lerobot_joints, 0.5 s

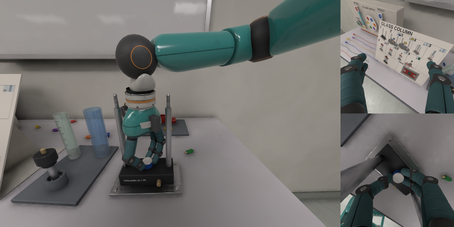R joints 74 59 -71 117 75 -83 153, 397 -169 841, 2 -1 -100, 20 -98 1, 15, tips 0 -16 145, 12 16 146, -12 16 146. L joints 52 77 -22 119 53 -64 134, 582 292 1103, 83 -14 -53, -17 -98 -1, 126, tips 0 75 145, 12 -74 147, -12 -74 147. Torso joints 469. Base. Head -41 21. Camera 178 -61 1059, 71 -61 -36, -65 -76 0
{"right_j1.pos": 73.8, "right_j2.pos": 59.0, "right_j3.pos": -71.4, "right_j4.pos": 117.5, "right_j5.pos": 75.0, "right_j6.pos": -82.6, "right_j7.pos": 152.8, "right_grip.pos": 12, "right_thumb_x.pos": 0.0, "right_thumb_y.pos": -16.3, "right_thumb_z.pos": 145.1, "right_index_x.pos": 11.5, "right_index_y.pos": 15.5, "right_index_z.pos": 146.2, "right_middle_x.pos": -11.5, "right_middle_y.pos": 16.3, "right_middle_z.pos": 146.1, "left_j1.pos": 51.9, "left_j2.pos": 76.5, "left_j3.pos": -21.7, "left_j4.pos": 118.8, "left_j5.pos": 52.9, "left_j6.pos": -63.5, "left_j7.pos": 133.7, "left_grip.pos": 100, "left_thumb_x.pos": 0.0, "left_thumb_y.pos": 75.1, "left_thumb_z.pos": 145.4, "left_index_x.pos": 11.5, "left_index_y.pos": -74.1, "left_index_z.pos": 146.5, "left_middle_x.pos": -11.5, "left_middle_y.pos": -74.1, "left_middle_z.pos": 146.5, "t1.pos": 469.5, "forward.pos": 0.0, "left.pos": 0.0, "turn_left.pos": 0.0, "pan.pos": -40.7, "tilt.pos": 20.9}

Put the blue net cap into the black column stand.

{"right_j1.pos": 73.8, "right_j2.pos": 59.1, "right_j3.pos": -71.4, "right_j4.pos": 117.5, "right_j5.pos": 75.1, "right_j6.pos": -82.6, "right_j7.pos": 152.8, "right_grip.pos": 20, "right_thumb_x.pos": 0.0, "right_thumb_y.pos": -21.8, "right_thumb_z.pos": 145.4, "right_index_x.pos": 11.5, "right_index_y.pos": 20.8, "right_index_z.pos": 146.4, "right_middle_x.pos": -11.5, "right_middle_y.pos": 20.6, "right_middle_z.pos": 146.3, "left_j1.pos": 51.9, "left_j2.pos": 76.5, "left_j3.pos": -21.7, "left_j4.pos": 118.8, "left_j5.pos": 52.9, "left_j6.pos": -63.5, "left_j7.pos": 133.7, "left_grip.pos": 100, "left_thumb_x.pos": 0.0, "left_thumb_y.pos": 75.2, "left_thumb_z.pos": 145.4, "left_index_x.pos": 11.5, "left_index_y.pos": -74.1, "left_index_z.pos": 146.5, "left_middle_x.pos": -11.5, "left_middle_y.pos": -74.1, "left_middle_z.pos": 146.5, "t1.pos": 469.4, "forward.pos": 0.0, "left.pos": 0.0, "turn_left.pos": 0.0, "pan.pos": -40.6, "tilt.pos": 20.9}
